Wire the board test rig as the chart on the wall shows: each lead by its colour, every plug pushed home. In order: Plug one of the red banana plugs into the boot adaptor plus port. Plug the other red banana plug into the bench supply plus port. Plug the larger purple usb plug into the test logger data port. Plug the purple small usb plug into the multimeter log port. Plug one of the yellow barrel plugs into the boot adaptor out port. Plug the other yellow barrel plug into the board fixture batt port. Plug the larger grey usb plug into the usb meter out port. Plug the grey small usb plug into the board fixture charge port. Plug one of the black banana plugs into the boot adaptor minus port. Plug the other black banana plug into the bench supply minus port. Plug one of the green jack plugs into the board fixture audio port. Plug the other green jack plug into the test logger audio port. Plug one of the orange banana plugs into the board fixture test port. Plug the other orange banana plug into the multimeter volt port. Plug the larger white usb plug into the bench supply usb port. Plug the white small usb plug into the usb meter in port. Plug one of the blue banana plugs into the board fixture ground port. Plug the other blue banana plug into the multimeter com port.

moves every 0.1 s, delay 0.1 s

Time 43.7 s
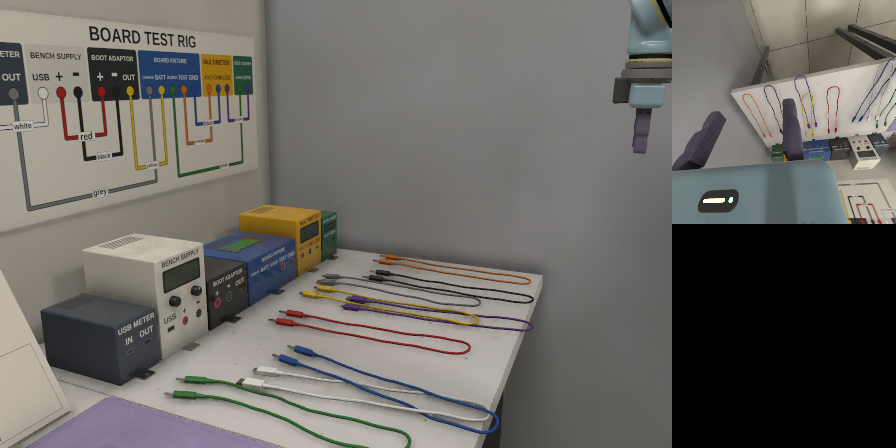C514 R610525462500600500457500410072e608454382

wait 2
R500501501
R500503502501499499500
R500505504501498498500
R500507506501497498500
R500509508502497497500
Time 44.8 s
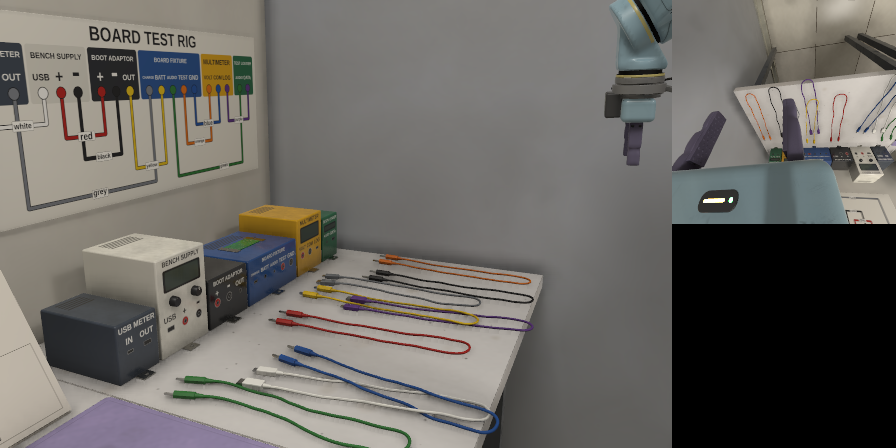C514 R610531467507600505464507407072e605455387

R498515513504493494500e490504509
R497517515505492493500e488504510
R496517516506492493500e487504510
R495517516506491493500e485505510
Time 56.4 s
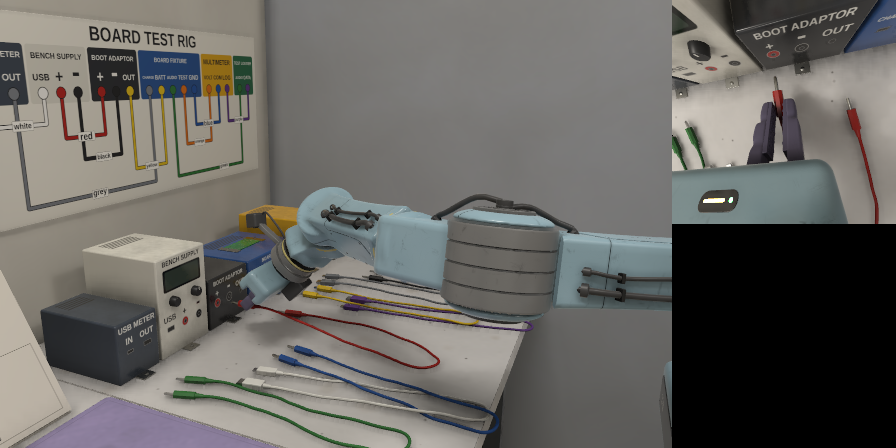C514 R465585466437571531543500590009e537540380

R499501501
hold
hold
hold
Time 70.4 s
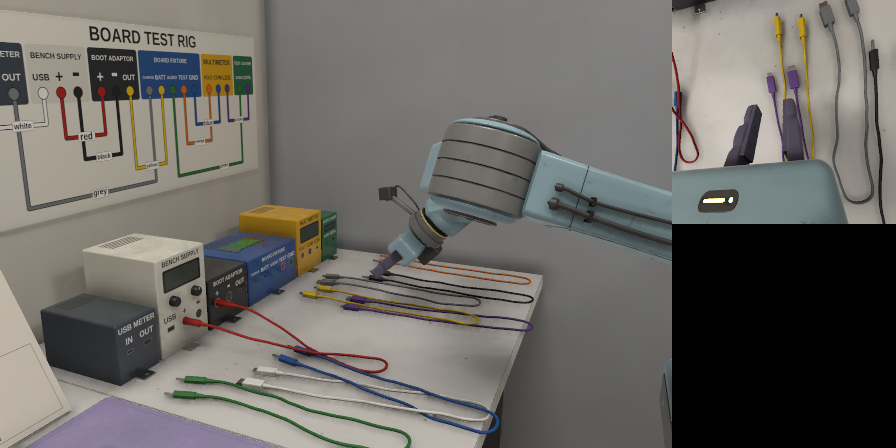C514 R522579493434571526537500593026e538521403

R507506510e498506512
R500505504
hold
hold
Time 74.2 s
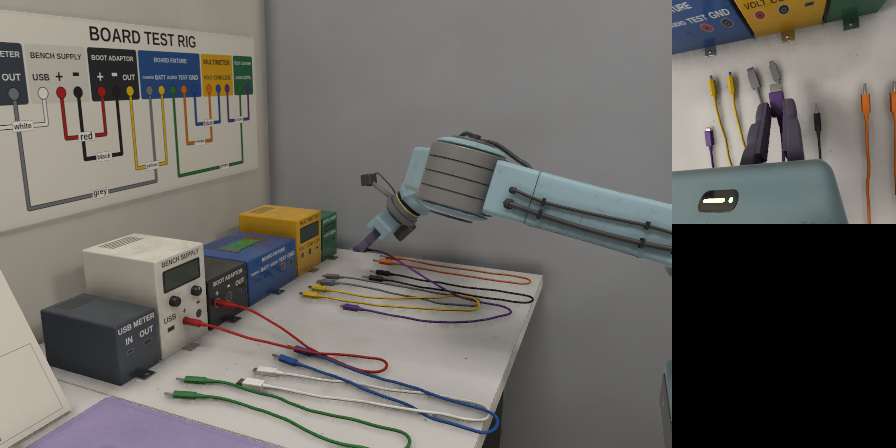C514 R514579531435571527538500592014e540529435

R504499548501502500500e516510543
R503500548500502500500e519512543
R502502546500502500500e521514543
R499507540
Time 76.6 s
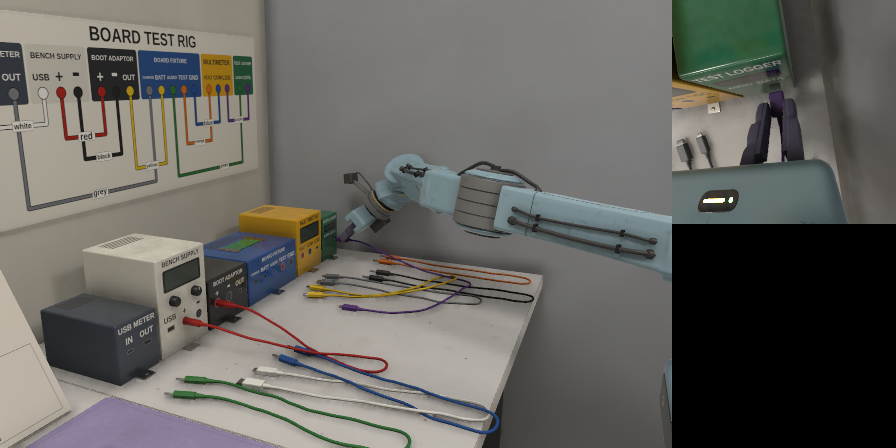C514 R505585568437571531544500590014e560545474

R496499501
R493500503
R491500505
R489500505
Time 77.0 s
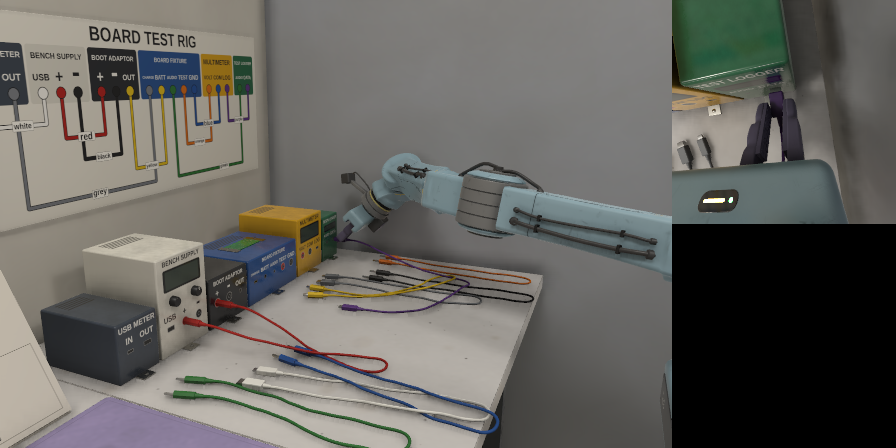C514 R504585569437571531544500590014e561546475

R491500504
hold
hold
R499501501500500500500
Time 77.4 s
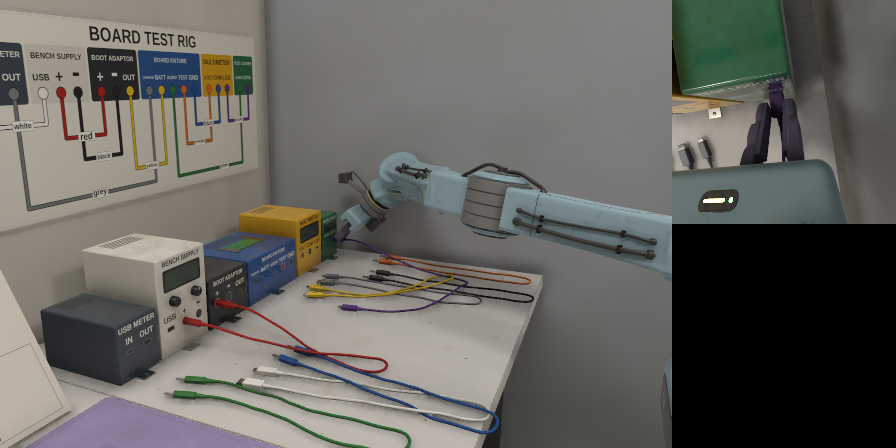C514 R503585569437572530543500590014e563547478

hold
hold
hold
R500501500
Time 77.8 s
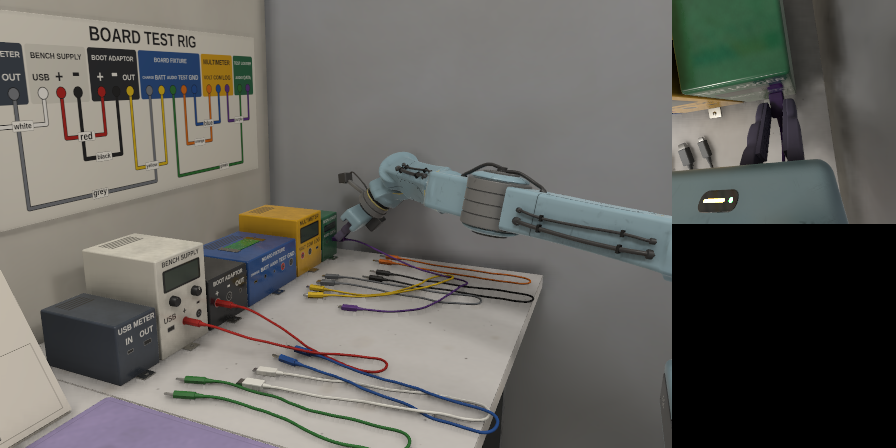C514 R503585569437572530543500590014e563546478

hold
hold
hold
R500500500
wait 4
R500500500500500500510
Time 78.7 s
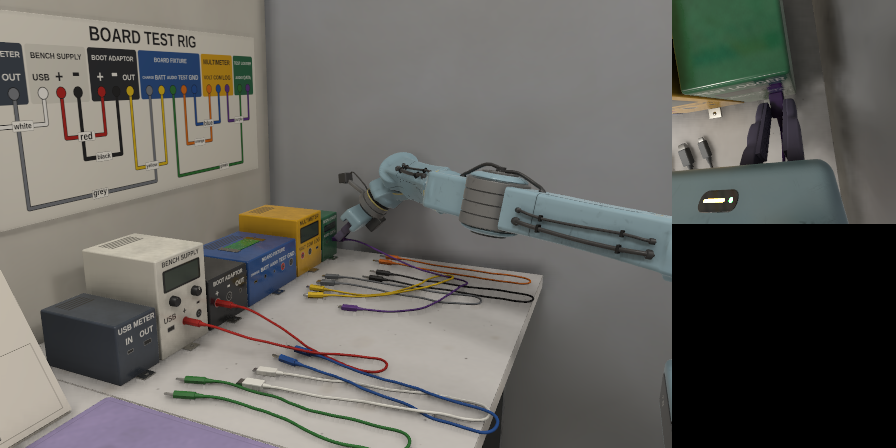C514 R503585569437572530543500590014e563546477

R500500500500500500507
hold
hold
R501497500500500501500
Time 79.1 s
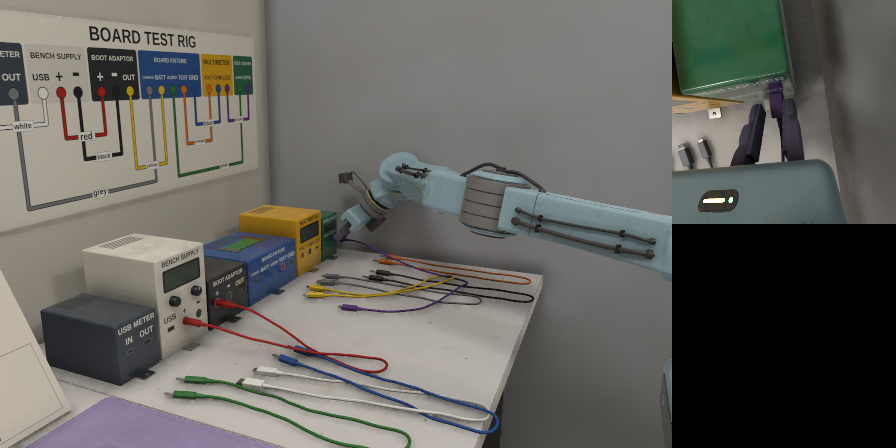C514 R503585569437572530543500590022e563546477

R504492499501501502500
R509486493
R514481484
R516482474
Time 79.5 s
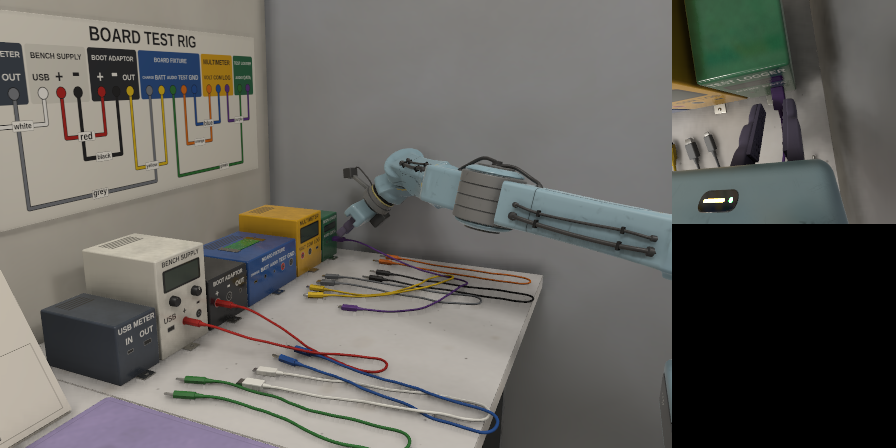C514 R506581567436570531544500590022e560543474

R514490463500499500500
R510497455
R509500451499498499500e476486453
R509501448
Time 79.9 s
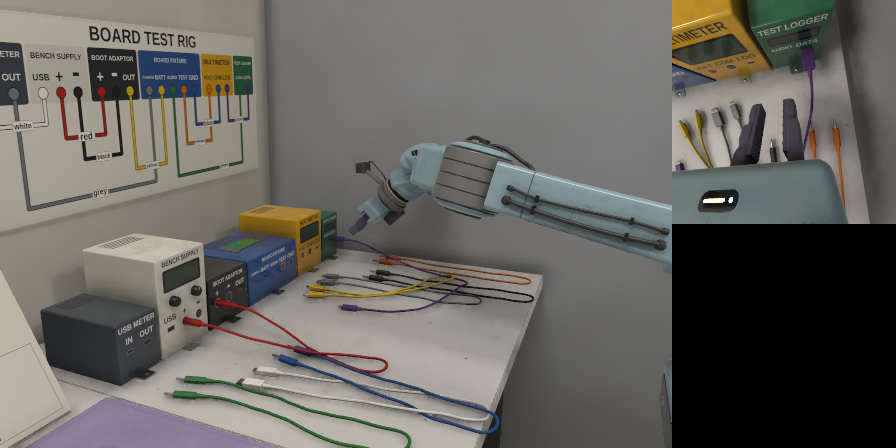C514 R512577550435570531543500590022e549533456

R508502447500498499500
R508502446
R508502447499499500500
R509502447499498500500
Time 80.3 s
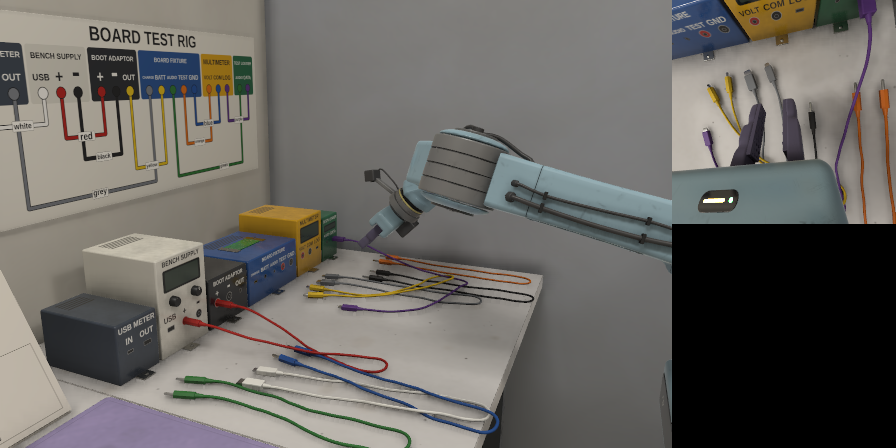C514 R515577527435570529540500591022e541527435

R509502447e493492454
R508502447500498499500
R508502447
R508501450500499500500
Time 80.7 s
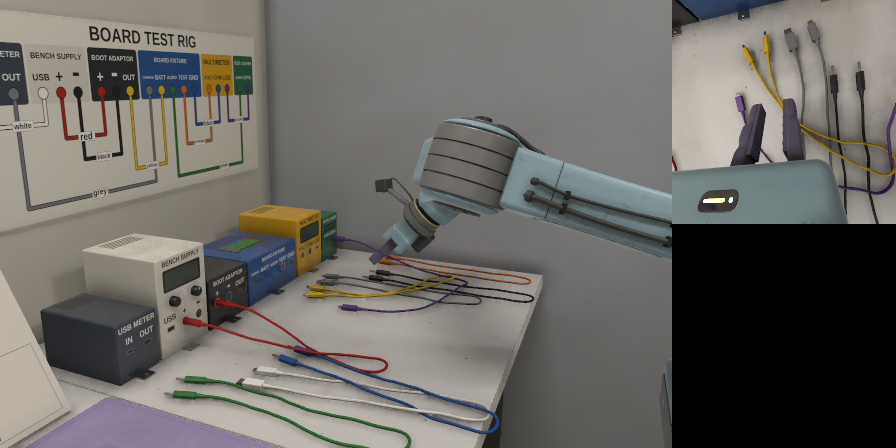C514 R520578501435571527538500593022e538521410

R505503457500498500500
R501506468e501501472
R497507482e500504484
R496506493e499505493
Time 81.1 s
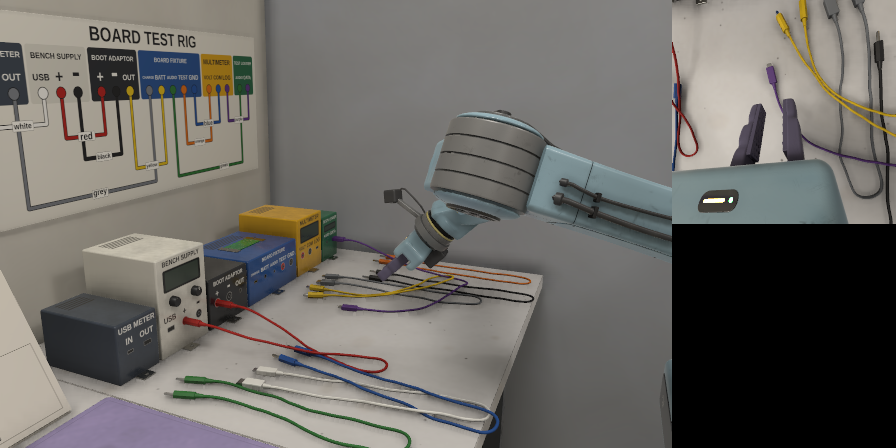C514 R521580488434571526536500593022e538520399

R497504499e499504499
Re499503500
hold
hold
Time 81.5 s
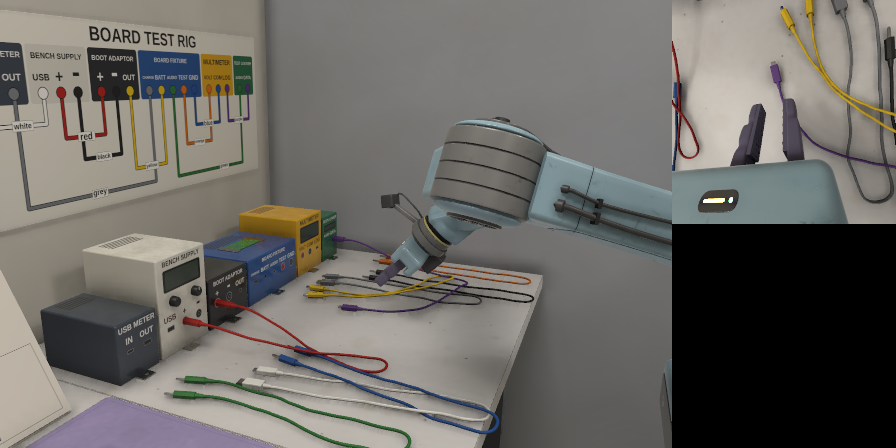C514 R520581487434571526536500593022e538522397

hold
R491507503500498500500
R482515506500497500500
R479520507500496500500
R481519506500496500500
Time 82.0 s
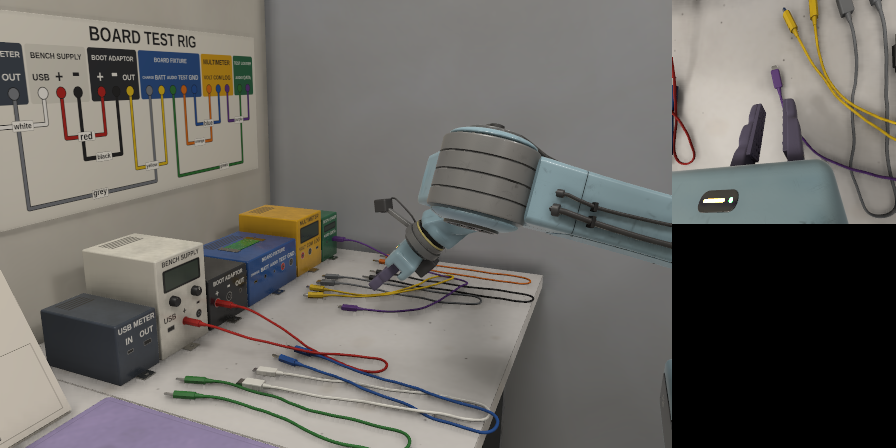C514 R516584488434571524534500594022e537524399

R483519505500496500500
R486519504500497500500
R491514503
R495508501
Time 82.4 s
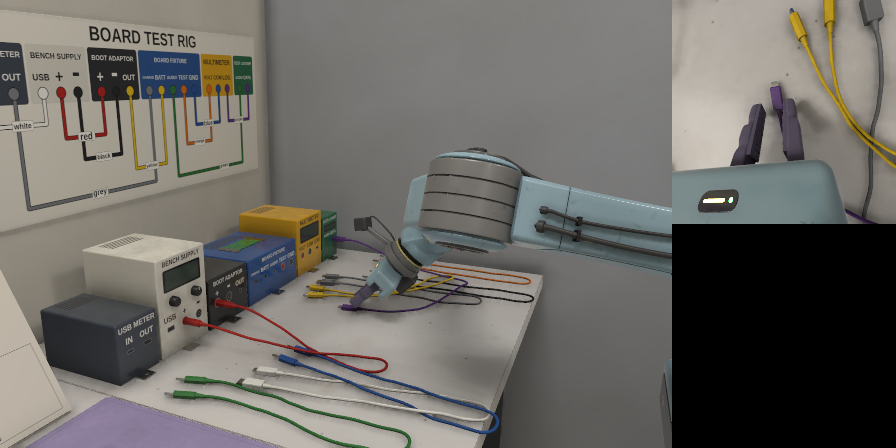C514 R508594491433571520529500596022e535532404

R498503500
hold
hold
R500500500500499500478
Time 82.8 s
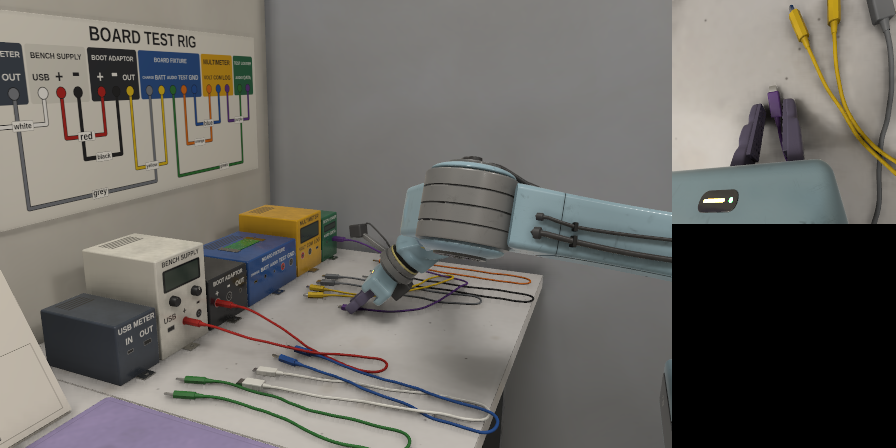C514 R507595491433571520529500596022e535533404

hold
hold
hold
hold
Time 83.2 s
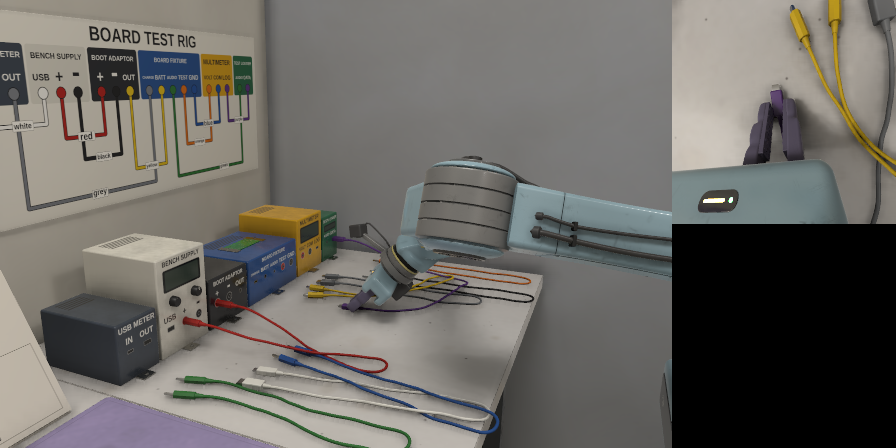C514 R507595491432571520528500596012e535532404

hold
hold
hold
R500491502
R500482505e502491502
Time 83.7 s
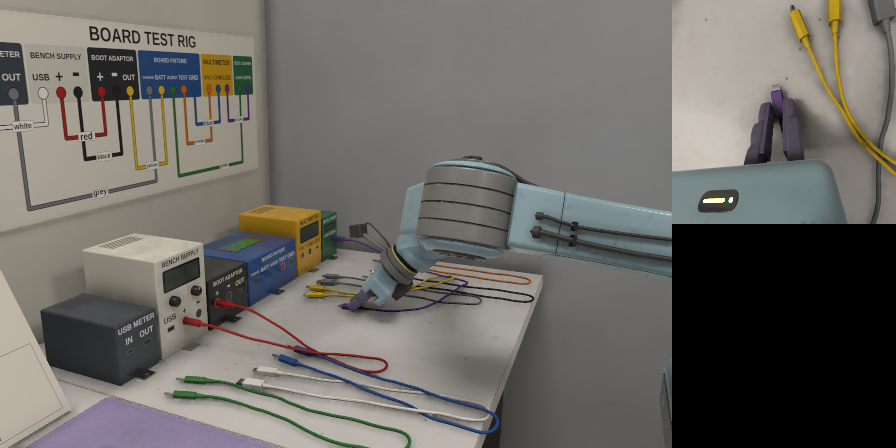C514 R507595491432571520528500596012e535532404

R501473511e503487506
R500469518500501500500
R500472530500502500500
R500482540500503500500
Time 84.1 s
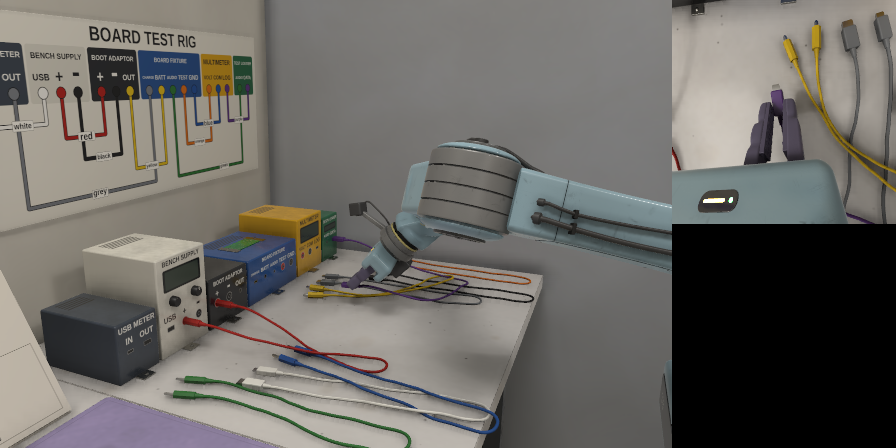C514 R507583497432571520529500596012e537525410

R500491547500504500500
R500496549500504500500e503510541
R499499550500504500500
R499500550500504501500
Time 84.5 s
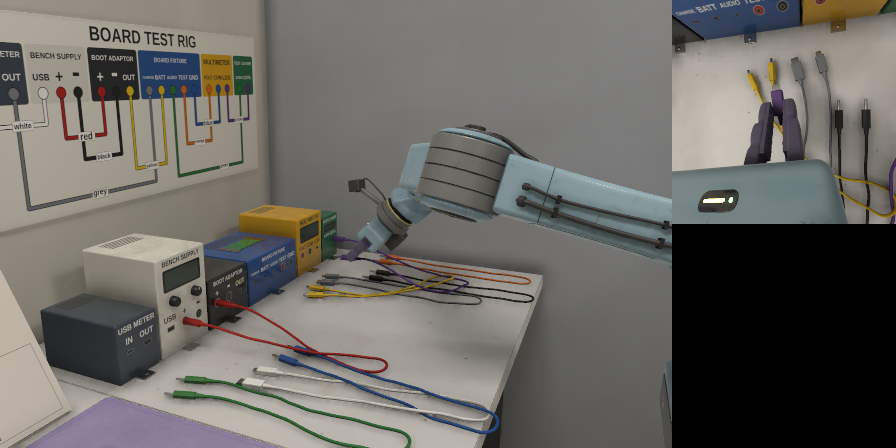C514 R507579515434571523533500594012e538527423

R500501549500505501500
R499502548501505500500
R496507541501504500500
R493512532500503500500
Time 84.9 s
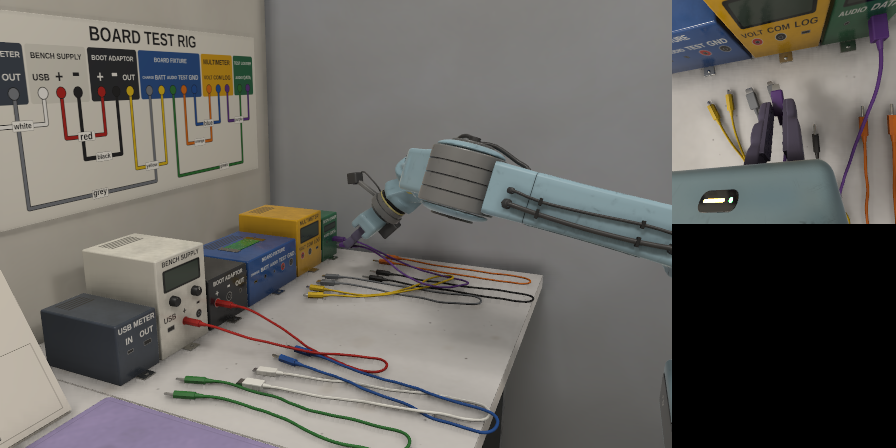C514 R506580539436571528540500592012e543533445

R492513519500502501500
R493511509500502501500
R495507503
R498505501
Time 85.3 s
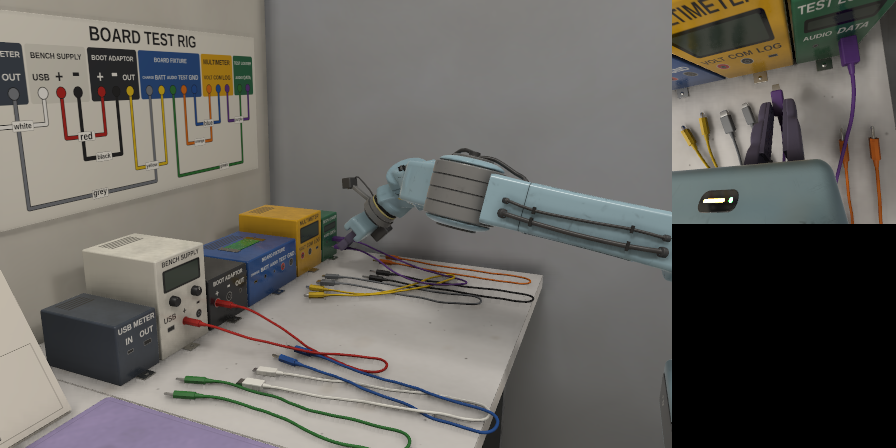C514 R503585546436571530543501590012e545538450

R499502501
hold
hold
hold
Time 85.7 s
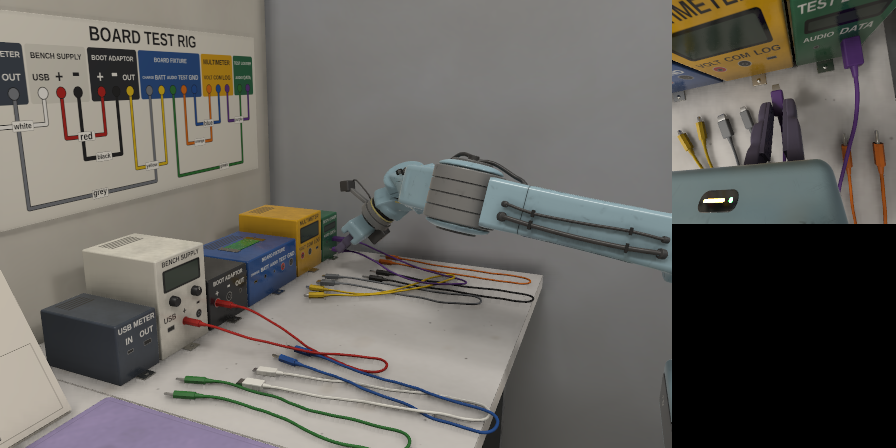C514 R503585546436571530543501590012e545538451

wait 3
R494500503
R488500507e503508507
R486501508e504509508
R488501506500500500500e504506507
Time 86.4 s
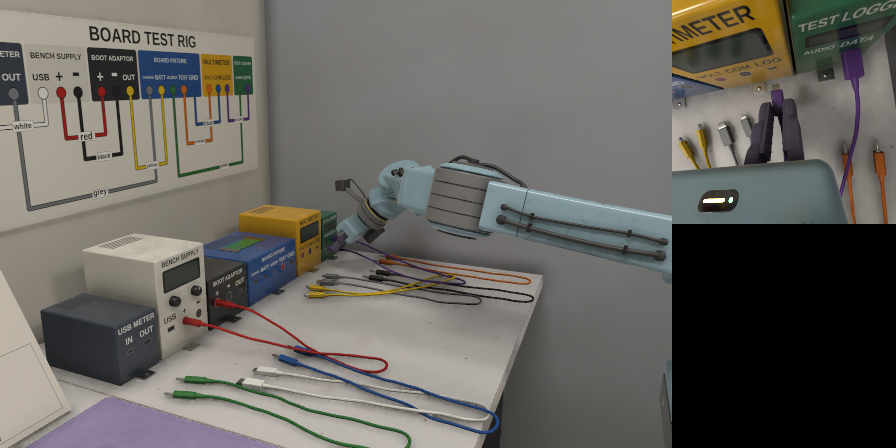C514 R499586549436571530543501590012e546541453

R491500504e503503505
R494499503e502502504
R496500501e501502500
R497500499
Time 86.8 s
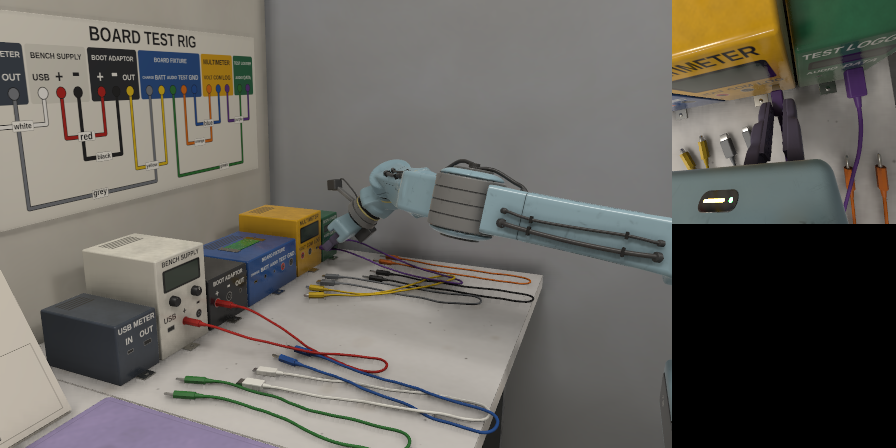C514 R496586550436571530544501590012e547542455

R496500500
R494499502
R492500504
R489500505
